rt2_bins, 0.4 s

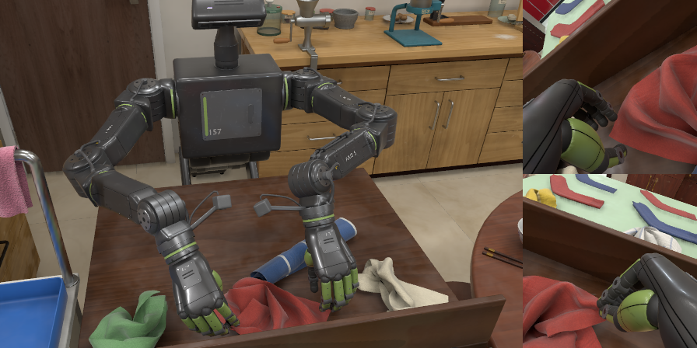R 697 -95 842, 6 42 -90, 100 2 8, 0, tips 14 42 124, 22 49 125, 4 50 125, -13 47 122, -27 49 110. L 655 81 823, 0 1 -100, -99 -15 0, 32, tips 15 -23 124, 21 -70 125, 4 -71 125, -12 -71 122, -28 -73 109. Base. Camera 1238 -160 1496, -82 18 -54, 20 98 1

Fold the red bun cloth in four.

0 128 127 128 130 129 128 255 128 128 128 128 128 128 128 128 128 128 128 128 128 128 128 128 127 126 128 128 136 169 128 128 128 128 128 128 128 128 128 128 128 128 128 128 128 128 128 128
